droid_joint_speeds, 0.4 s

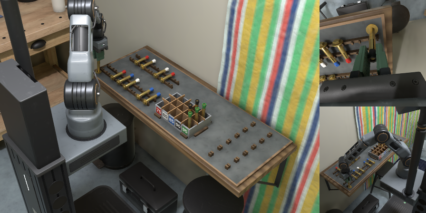R joints -48 34 99 0 48 49, 376 355 105, 0 -1 -100, 1 100 -1, 15. Torso joints 541. Base. Camera -535 -1077 1216, 51 56 -65, 74 -67 1

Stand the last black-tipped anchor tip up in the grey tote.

[-0.04, -0.04, 0.07, 0.00, -0.03, 0.04, 0.85, 0.000, 0.000, 0.000, 0.000]
